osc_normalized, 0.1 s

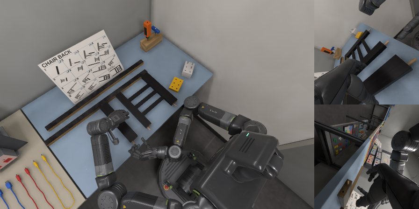R 421 180 73, 94 0 -34, 1 100 0, 69, tips 15 -1 126, 18 96 127, 4 71 120, -12 55 111, -21 42 91. L 591 159 64, 18 -1 -98, 1 100 0, 96, tips 15 12 123, 21 -105 124, 4 -106 125, -13 -107 121, -28 -104 102. Base. Camera 278 245 930, 26 -35 -90, -71 -70 7

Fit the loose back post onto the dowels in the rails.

[0.000, 0.000, 0.000, 0.000, 0.000, 0.000, -1.00, 0.000, 0.000, 0.000, 0.000, 0.000, 0.000, -0.001, 0.022, -0.001, 0.000, 0.000, 0.000, -0.010, 0.043, -0.013, 0.000, 0.000, 0.000, 0.000, 0.000, 0.000, -1.00, 0.000, 0.000, 0.000, 0.000, 0.000, 0.000, 0.000, 0.000, 0.000, 0.000, 0.000, 0.000, 0.000, 0.000, 0.000, 0.000, 0.000, 0.000]
